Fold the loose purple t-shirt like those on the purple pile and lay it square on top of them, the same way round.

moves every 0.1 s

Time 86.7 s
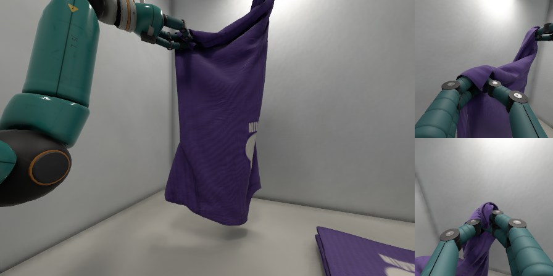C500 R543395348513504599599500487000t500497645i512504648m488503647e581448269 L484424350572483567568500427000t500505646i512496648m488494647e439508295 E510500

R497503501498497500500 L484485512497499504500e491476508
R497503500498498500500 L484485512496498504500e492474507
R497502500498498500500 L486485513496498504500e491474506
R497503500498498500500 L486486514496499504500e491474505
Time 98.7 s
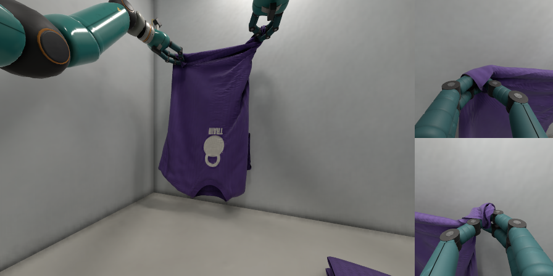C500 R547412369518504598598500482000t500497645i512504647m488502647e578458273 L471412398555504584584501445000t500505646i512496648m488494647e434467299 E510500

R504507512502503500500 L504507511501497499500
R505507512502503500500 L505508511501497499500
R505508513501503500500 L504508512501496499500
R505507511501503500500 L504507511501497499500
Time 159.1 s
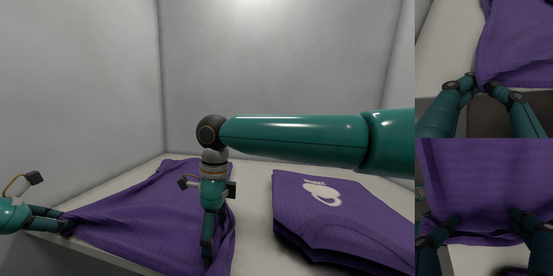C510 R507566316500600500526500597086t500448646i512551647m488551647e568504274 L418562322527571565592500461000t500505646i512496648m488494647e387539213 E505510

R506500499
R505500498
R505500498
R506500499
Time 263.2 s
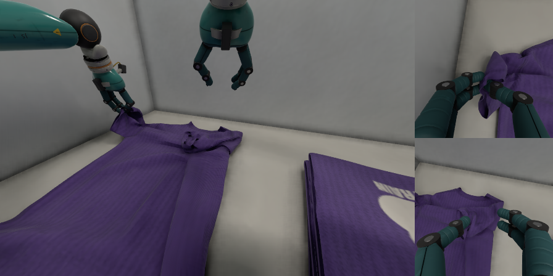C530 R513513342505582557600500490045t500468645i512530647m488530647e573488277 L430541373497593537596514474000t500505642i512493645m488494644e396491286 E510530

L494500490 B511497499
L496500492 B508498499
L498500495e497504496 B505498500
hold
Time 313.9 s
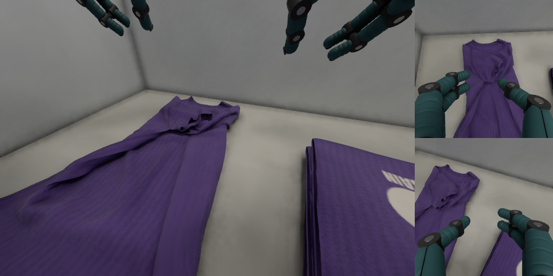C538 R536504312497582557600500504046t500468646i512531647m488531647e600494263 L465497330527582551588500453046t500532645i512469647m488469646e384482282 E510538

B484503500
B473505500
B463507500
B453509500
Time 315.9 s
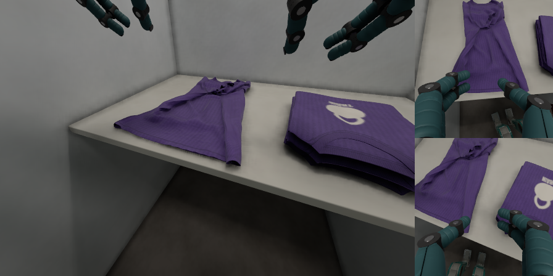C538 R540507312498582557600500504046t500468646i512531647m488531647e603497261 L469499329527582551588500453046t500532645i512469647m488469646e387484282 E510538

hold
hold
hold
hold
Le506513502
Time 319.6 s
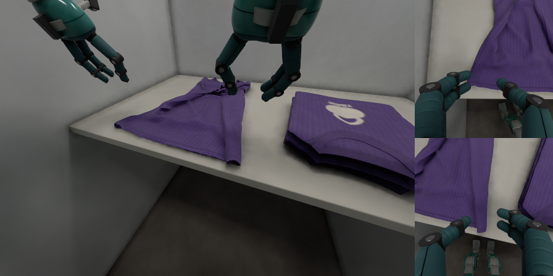C537 R521521313505591542599500488043t500470646i512530647m488530647e581500265 L444521342517591539591500459042t500530645i512471647m488470647e383496271 E510538

hold
hold
R499502499t500499500 L498502500499499501500
R499505498499501500500t500498500i500502500m500502500 L496505501m500501499
R498509496 L494508502
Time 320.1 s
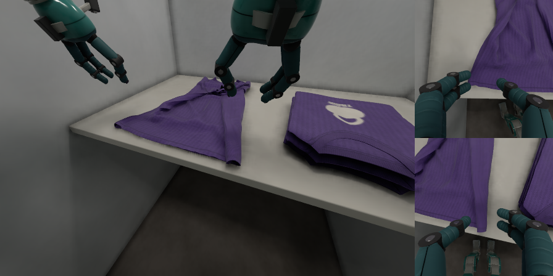C537 R521522312505591541599500487044t500469646i512530647m488530647e581501265 L443522342516591538592500460042t500530645i512471647m488471647e383496271 E510538

R498512495499502500500t500496500i500503500m500503500 L491511502500500502500
R497514494498503500500m500503500 L490513503499499503500
R497515494498503500500t500497500i500503500m500503500 L490514503t500499500i500501500
R497517495498503500500t500497500i500503500m500503500e499506497 L491516503499499502500
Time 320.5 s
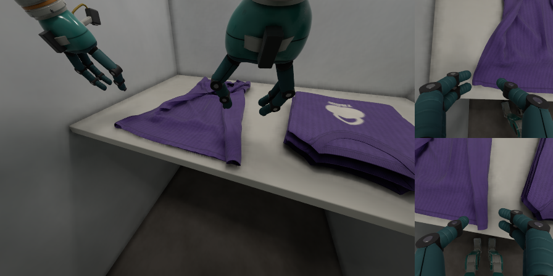C537 R519528310507592539599500484050t500466646i512533647m488533647e580504264 L439527344513592537592502461042t500530645i512471647m488471646e382497270 E510538

R497517495498503500500t500497500i500504500m500503500 L491516503499499503500
R498517495498503500500t500496500i500504500m500504500 L492516503499499503500e502507498
R498517495498503500500 L493517502
R498517497498503500500t500496500i500504500m500504500 L495517501499500502500m500501500
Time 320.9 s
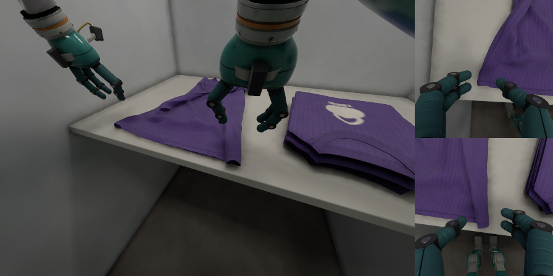C537 R518535308508593536598499479058t500462646i512537647m488537647e579507262 L435535345510593536592505462040t500529645i512472647m488471646e382499268 E510538

R498517497498503500500i500504500m500504500 L495516501499499503500
R499517498498503500500t500496500i500504500m500504500 L497516502499499503500
R499517499499503500500i500503500m500504500 L498517501499499502500
R499517499499502500500 L499517500
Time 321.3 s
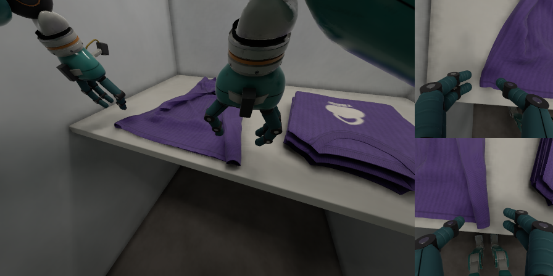C537 R518543307510594533597498475066t500458646i512541647m488541647e577511260 L434542346506594535593508463040t500529645i512472647m488472646e383501268 E510538

R500517500 L499518499500500501500
R500516500t500499500 L500516500500500501500
R500514500 L500514500
R500510500e503501498 L500510500
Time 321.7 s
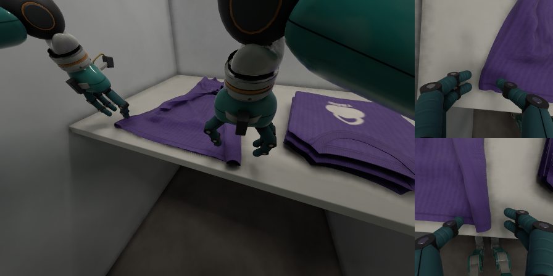C537 R518550307510594533597498474068t500457646i512541647m488542647e577514258 L434549346505594535593509463040t500529645i512472647m488472646e384504267 E510538

R500507500 L500508499
hold
hold
R500500500
hold
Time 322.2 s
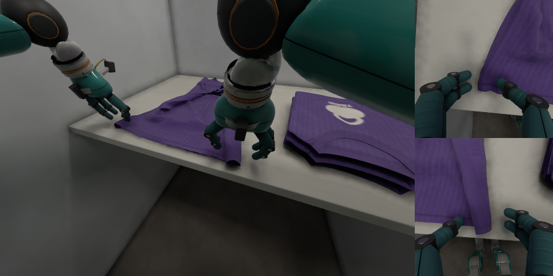C537 R518552307510594533597498474068t500457646i512541647m488542647e578514258 L434551345505594535593509463040t500529645i512472647m488472646e384504267 E510538

L500500501
L500502501
L500505500
L500506499
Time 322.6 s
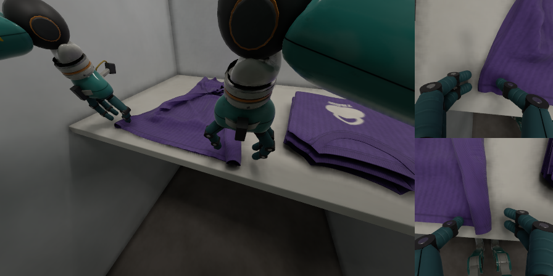C537 R518552307510594533597498474068t500457646i512541647m488542647e578514257 L434552346505594535593509463040t500529645i512472647m488472646e384505267 E510538

L500506499
L500505500
L500504500
L500503500
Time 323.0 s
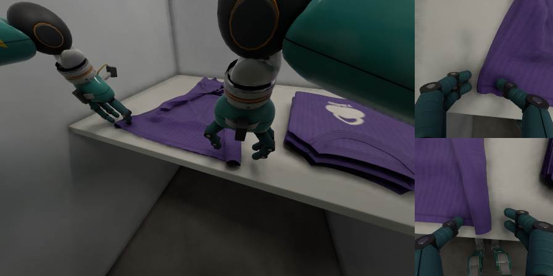C537 R518552307510594533597498474068t500457646i512541647m488542647e578514257 L434554346505594535593509463040t500529645i512472647m488472646e385506266 E510538

L500503500
L500503500
hold
L499503500
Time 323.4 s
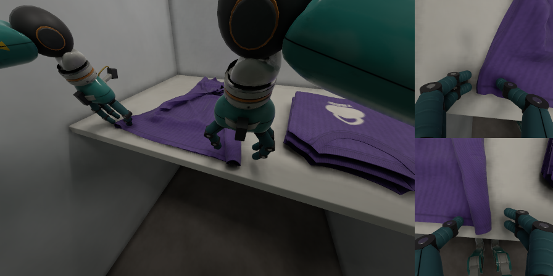C537 R518552307510594533597498474068t500457646i512541647m488542647e578514258 L434555346505594535593509463040t500529645i512472647m488472646e385506266 E510538

L499504500
L500500500
hold
Lt500501500
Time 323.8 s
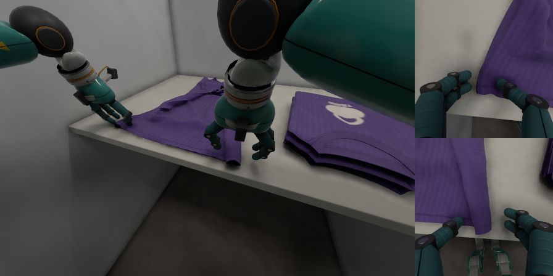C537 R518552307510594533597498474068t500457646i512541647m488542647e578514257 L434555345505594534593509463040t500529645i512472647m488472646e385506266 E510538

hold
hold
hold
Lt500501501
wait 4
L500501501
L500502501
L500502500t500501500
Lt500499500i500501500
Lt500493498i500505499m500504499
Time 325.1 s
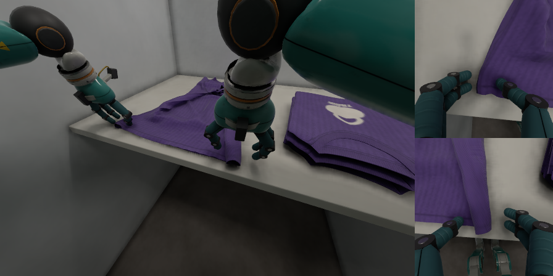C537 R518552307510594533597498474068t500457646i512541647m488542647e578514258 L434555346505594535593508463039t500529646i512472647m488472646e385506266 E510538

Lt500486496i500510498m500510498
Lt500476491i500518495m500517495
L500501500t500474489i500521493m500520494
L500501500t500486495i500513496m500513497
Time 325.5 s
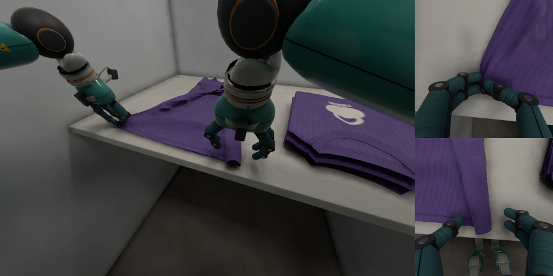C537 R518552307510594533597498474068t500457646i512541647m488542647e578514257 L434555346505594535593509463000t500503637i512491641m488490641e385506266 E510538

L500502500t500499502i500503501m500504501
Lt500508506i500495504m500498503
L500502500t500511507i500492505m500495504
L500503500t500508505i500494503m500495503
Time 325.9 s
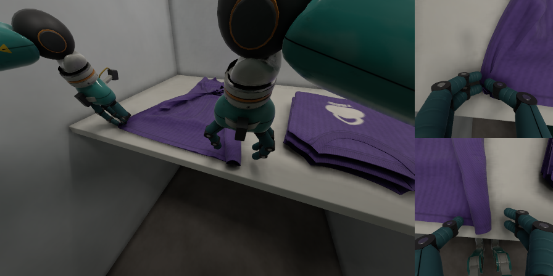C537 R518551307510594533597498474068t500457646i512541647m488542647e578514258 L434556346505594535593509463005t500511643i512487645m488490643e385506266 E510538

Lt500505503
hold
L499503500
Lt500506502i500497501m500492503
L500502500t500510502i500494501m500489503
Lt500512502i500493501m500488503
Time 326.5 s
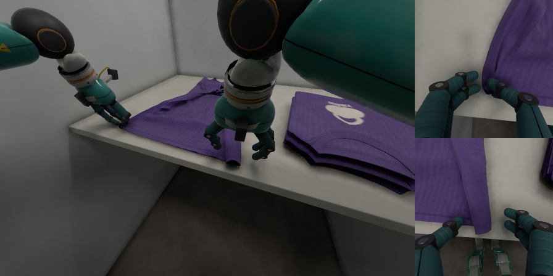C537 R518552307510594533597498474068t500457646i512541647m488542647e578514258 L434555346505594535593509463015t500516644i512482647m488485645e385506266 E510538

Lt500511501i500494500m500489502
L499503500t500510502m500490502
Lt500509502m500491502
L500502500t500508502
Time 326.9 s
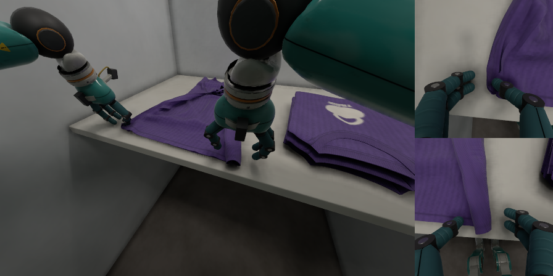C537 R518552307510594533597498474068t500457646i512541647m488542647e578514258 L434555346505594535593509463029t500523645i512477646m488476647e385506266 E510538

Lt500502501i500501500m500499500
Lt500494499i500505499m500507499
Lt500485495i500512496m500514496
Lt500478491i500517494m500519494
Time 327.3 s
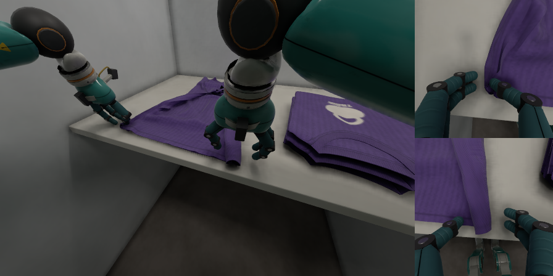C537 R518552307510594533597498474068t500457646i512541647m488542647e578514258 L434555346505594535593509463013t500514642i512485644m488483645e385506266 E510538

Lt500484494i500513496m500514495
Lt500510505i500493503m500494503
L500501500i500490505m500490505
Lt500516507m500489505
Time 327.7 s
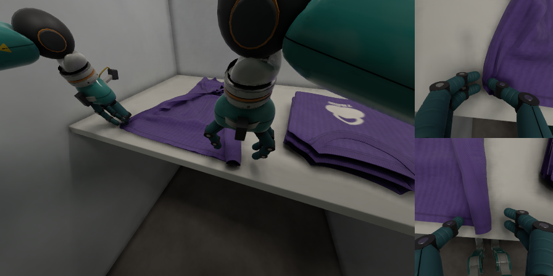C537 R518551307510594533597498474068t500457646i512541647m488542647e578514258 L434555346505594535593509463014t500516644i512484646m488486645e385506266 E510538

L499503500t500503502i500498501m500494503
Lt500495499i500504499m500501500
Lt500490496i500508497m500506498
L499503500t500489496i500508497m500507498
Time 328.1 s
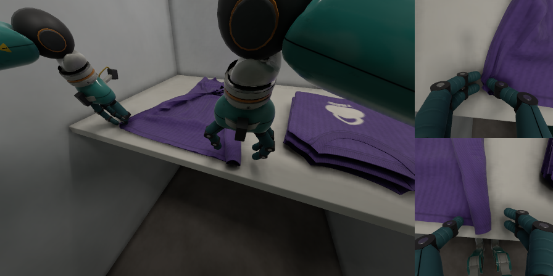C537 R518552307510594533597498474068t500457646i512541647m488542647e578514258 L434555346505594535593509463007t500511643i512488645m488486645e385506266 E510538

Lt500489496i500508498m500508498
L501502499t500492497i500507498m500508498
Lt500490495i500509497m500510496
Lt500493497i500506498m500509498
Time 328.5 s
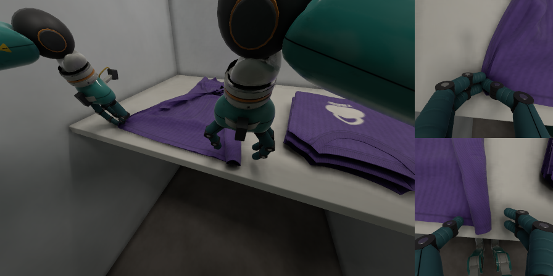C537 R518551307510594533597498474068t500457646i512541647m488542647e578514258 L434555346505594535593509463000t500504641i512496642m488491644e385506266 E510538

Lt500496499i500502500m500506499
L500502499t500499501i500498502m500504500
Lt500497500i500499501m500505499
L500503500t500498500
Lt500495498i500503499m500507498
Lt500493497i500504499m500508498
Lt500489494i500508497m500512496
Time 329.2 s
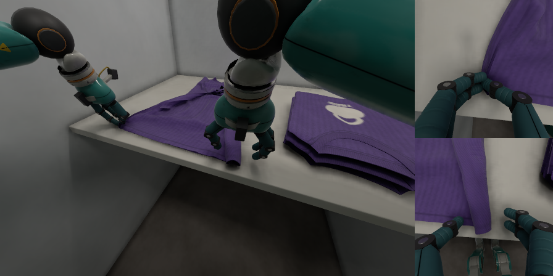C537 R518552307510594533597498474068t500457646i512541647m488542647e578514258 L434555346505594535593509463000t500504642i512497643m488491645e385506266 E510538

Lt500480487i500514493m500520491
L500502500t500477485i500515491m500522489
Li500514492
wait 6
R500501500
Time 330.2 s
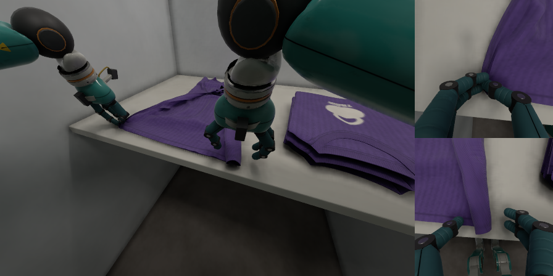C537 R518551307510594533597498474068t500457646i512541647m488542647e578514258 L434555346505594535593509463000t500503642i512500642m488491645e385506266 E510538

R500503500
R500505500
R500506500
R500506500
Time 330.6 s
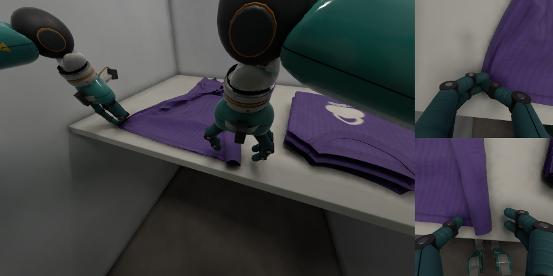C537 R518553307510594533597498474068t500457646i512541647m488542647e578515257 L434555346505594535593509463000t500503642i512500642m488491645e385506266 E510538

R500506500
R500505500
R500504501
R500503501
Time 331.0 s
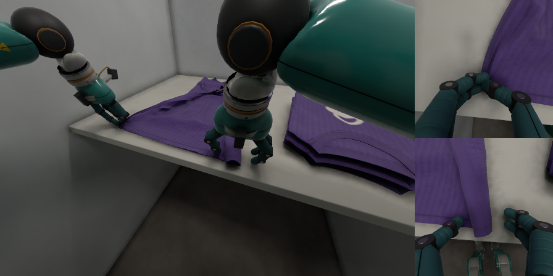C537 R518555307510594533597498474068t500457646i512541647m488542647e578515256 L434555346505594535593509463000t500503642i512500642m488491645e385506266 E510538

R500503500
R500503500
R500503500
R500503500
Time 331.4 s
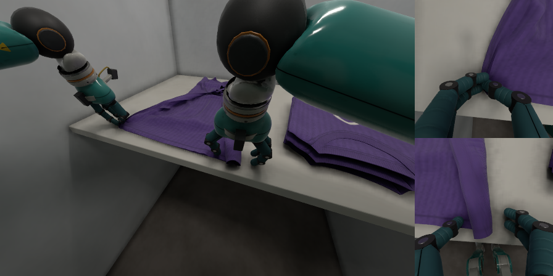C537 R518556307510594533597498474068t500457646i512541647m488542647e578516256 L434555346505594535593509463000t500503642i512500642m488491645e385506266 E510538

R500503500
R500500500 L500500500
hold
Lm500523489
Rm500499501
hold
Rm500499500
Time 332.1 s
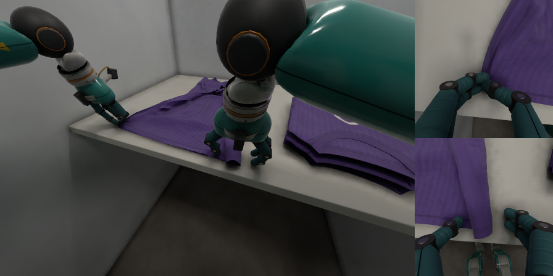C537 R518556307511594533597498474068t500457646i512541647m488542647e578516256 L434555346505594535593509463000t500503642i512500642m488492645e385506266 E510538

Lt500481488i500511494m500520490
R501500500t500507499i500495499m500495499 Lt500486492i500507497m500516493
R502499499t500516498i500488498m500489499 Lt500491496i500502499m500511496
R503499498t500526494i500480496m500481497 Lt500493497i500502500m500510497
R503500499t500527493i500478496m500478496 Lt500492496i500503499m500510496
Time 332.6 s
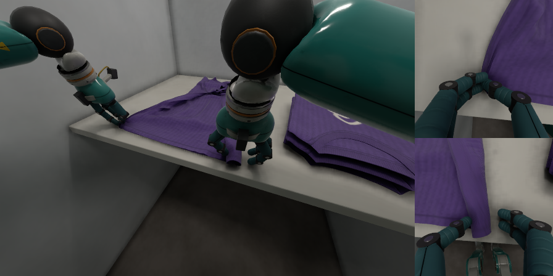C537 R519556306510594533597498474034t500476642i512527644m488529645e579516256 L434555346505594535593509463000t500504643i512498644m488492646e385506266 E510538

R503500500t500492502i500504501m500503501 Lt500490495i500504498m500511495
R502500500t500485505i500509503m500508503 Lt500488494i500506497m500513495
R502500499m500510503 Lt500487493i500507497m500514494
R503500499t500497501i500502501m500501501 Lt500484490i500510495m500517492
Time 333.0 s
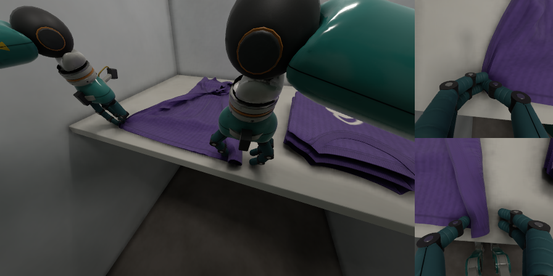C537 R520556306510594533597498474048t500467646i512532647m488532647e579516255 L434555346505594535593509463000t500503643i512499643m488492646e385506266 E510538

R503500499 Lt500481489i500512494m500519491
R503500499t500504500i500496500m500496500 Lt500478486i500513492m500522489
Rt500509498i500493499m500493498 Lt500476484i500515491m500524488
R502501500t500504500i500496500m500495500
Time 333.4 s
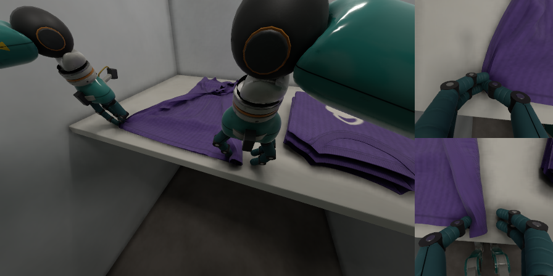C537 R521556306510594533597498474037t500473645i512527646m488527646e580516255 L434555346505594535593509463000t500503643i512500643m488492646e385506266 E510538

R503501500t500507499i500495499m500494499
R503500499t500514496i500489497m500489497
R502500499t500503500i500497500m500497500
R502500500t500509498i500492499m500492499
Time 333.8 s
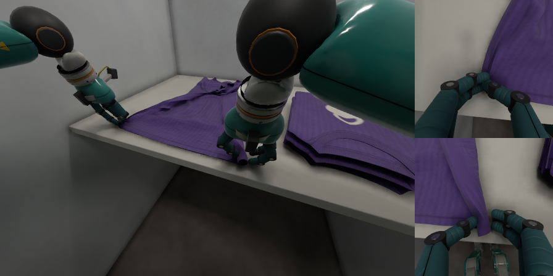C537 R522556305510594533597498474022t500481644i512521645m488520645e581516254 L434555346505594535593509463000t500503643i512501643m488492646e385506266 E510538

R503500500t500496503i500501502m500502502
R503500500t500506498i500495499m500495499
R503500499t500517493i500487496m500487496
Rt500525488i500481493m500481493
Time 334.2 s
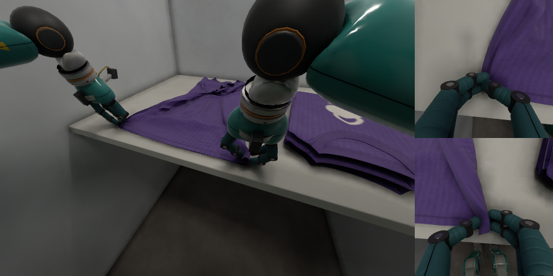C537 R523556305510594533597498474003t500492640i512512644m488512644e583516253 L434555346505594535593509463000t500503643i512501643m488492646e385506266 E510538

R501500500t500517493i500486495m500486495
Rt500507498i500494498m500493498
Rt500502501i500497500m500496500
Rt500500501i500499500m500498500
Rt500498502i500500501m500500501
Rt500497502i500501501
Rt500497502m500501501
Ri500501501
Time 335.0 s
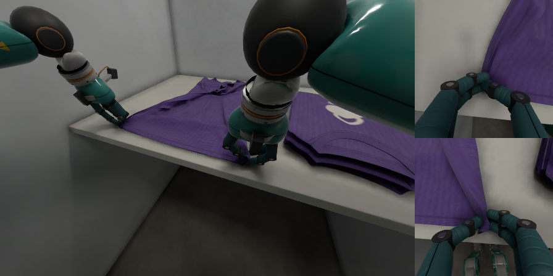C537 R524556305510594533597498474007t500489644i512513646m488513646e583516253 L434555346505594535593509463000t500503643i512501643m488492646e385506266 E510538

Rt500498501
R500500500
R502499499t500497501i500502501m500502501
R505499497t500496501
Rt500487501i500510501m500511501
R502501499500501499500t500487500i500512500m500512500
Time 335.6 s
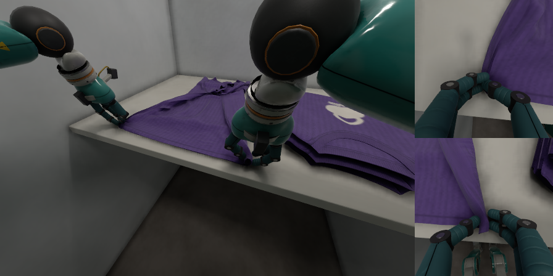C537 R525556304510594533597498474015t500484645i512516647m488516647e584517253 L434555346505594535593509463000t500503643i512501643m488492646e385506266 E510538

R502501500499501498500i500510500 Lm500524487
R503501499499501498500t500495500
R505501498500501498500
R507500497500501497500
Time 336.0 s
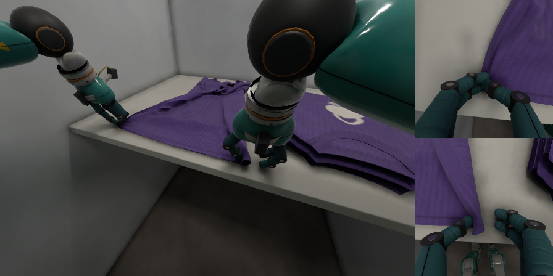C537 R526556304514594532596495473035t500474645i512526647m488525647e584516253 L434555346505594535593509463000t500503643i512501643m488492646e385506266 E510538

R508500497
R508500497
R509500496
R509500497
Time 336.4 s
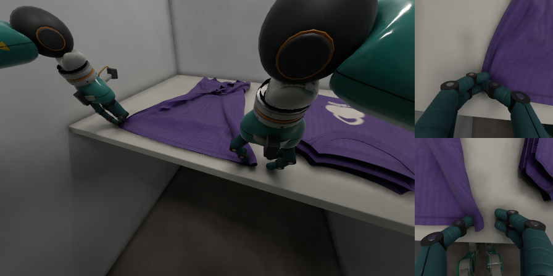C537 R530556302515594532596494472036t500473645i512526647m488526647e586517251 L434555346505594535593509463000t500503643i512501643m488492646e385506266 E510538

R509500497e509497497
R509500497
R507500498
R506501498
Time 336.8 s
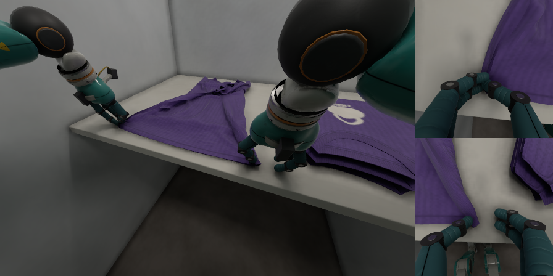C537 R534556301515594532596494473036t500473645i512526647m488526647e590516250 L434555346505594535593509463000t500503643i512501643m488492646e385506266 E510538

hold
R501500500
hold
hold
R499495500
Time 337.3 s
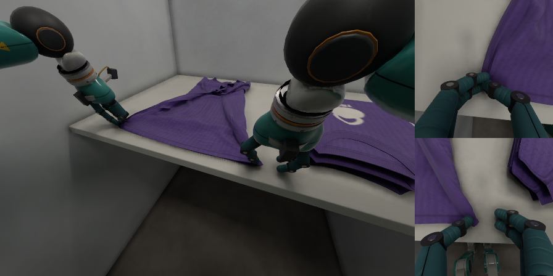C537 R535556300515594532596494472036t500473645i512526647m488526647e591516249 L434555346505594535593509463000t500503643i512501643m488492646e385506266 E510538

R498491501t500499500i500501500m500501500
R496492502499501500500
R495496502498501500500t500498500i500502500m500502500
R494498505497501501500t500499500i500501500
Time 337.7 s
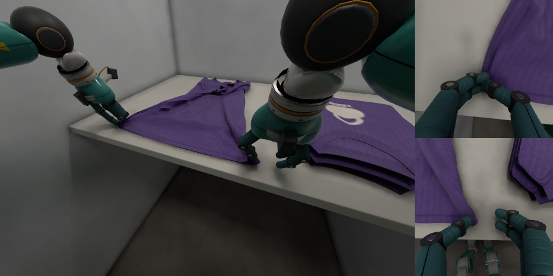C537 R533553301515594530596493472038t500472645i512527647m488527647e589515251 L434555346505594535593509463000t500503643i512501643m488492646e385506266 E510538

R492499507496502501500t500498500i500502500m500502500
R490500507496502501500t500499500i500501500
R490500507496502501500t500498500i500502500
R492500506496502501500t500499500i500501500m500501500
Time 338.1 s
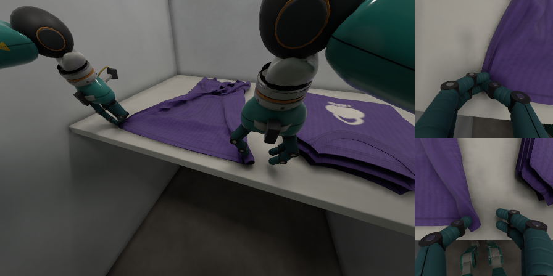C537 R529553304515596524595493469041t500470646i512528647m488528647e584515254 L434555346505594535593509463000t500503643i512501643m488492646e385506266 E510538

R495501504496502501500
R498505502498501501500
R500507501
R500506500
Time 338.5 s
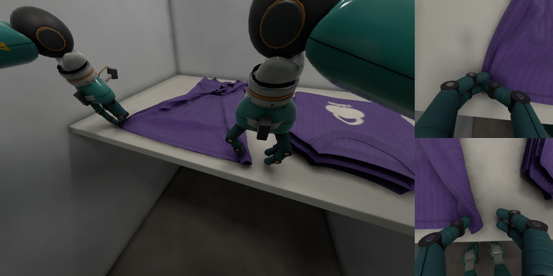C537 R528554305514597520594493468042t500470646i512529647m488529647e582515255 L434555346505594535593509463000t500503643i512501643m488492646e385506266 E510538

hold
hold
hold
R500501500
R500502500
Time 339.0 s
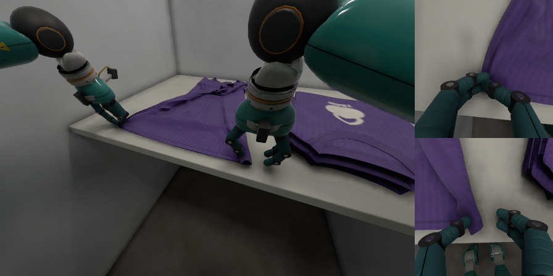C537 R528555305514597521594493468042t500470646i512529647m488529647e582515255 L434555346505594535593509463000t500503643i512501643m488492646e385506266 E510538

R500503500
R500503500e502498501
R500503500
R500503501
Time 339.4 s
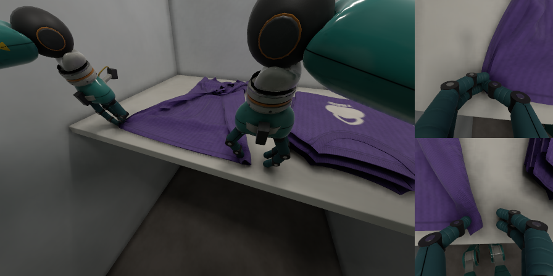C537 R528556305514597521594493468042t500470645i512529647m488529647e582515255 L434555346505594535593509463000t500503643i512501643m488492646e385506266 E510538

R500504500
R500500500 L500500500
hold
hold
hold
